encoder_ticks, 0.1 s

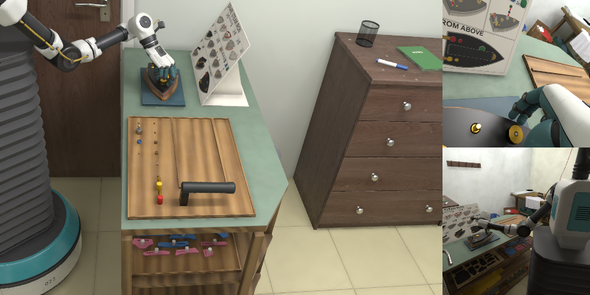R joints 33 -3 66 -40 -91 77, 552 -306 72, 1 -1 -100, 19 -98 1, 38, tips 14 20 124, 24 72 126, 6 73 126, -10 40 66, -21 39 59. Torso joints 405. Base. Camera -529 -1423 979, 64 47 -61, 67 -73 13
2421,2010,2803,1595,1018,2930,38,14,20,124,24,72,126,6,73,126,-10,40,66,-21,39,59,405,0,0,2048

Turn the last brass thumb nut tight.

2422,2010,2803,1596,1018,2929,35,15,22,124,24,72,125,6,72,126,-10,40,66,-21,39,60,405,0,0,2048
